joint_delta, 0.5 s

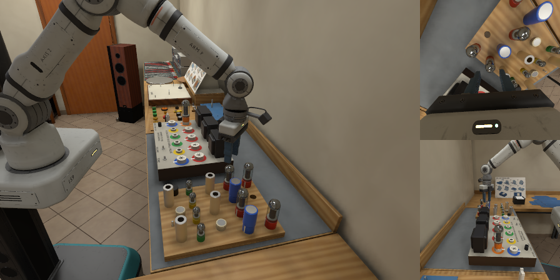R joints 0 39 88 0 54 28, 656 3 150, -1 0 -100, -46 -89 1, 42. Torso joints 507. Base. Camera 590 -605 532, 0 88 -48, 100 2 3

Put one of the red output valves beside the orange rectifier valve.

R500507504499488500500
